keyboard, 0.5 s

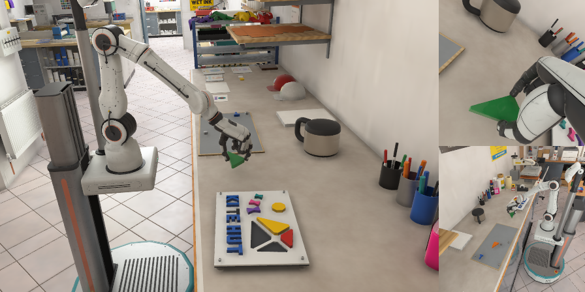R 49 686 1329, 1 100 2, 100 -1 -3, 37, tips 21 26 176, 21 106 178, 9 63 90, -15 60 80, -31 59 72. Base. Camera 764, -2 43 90, 100 4 0

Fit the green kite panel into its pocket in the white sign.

> d17 f1 s137 e4 x15 index 1 -1 0 middle 0 1 -1
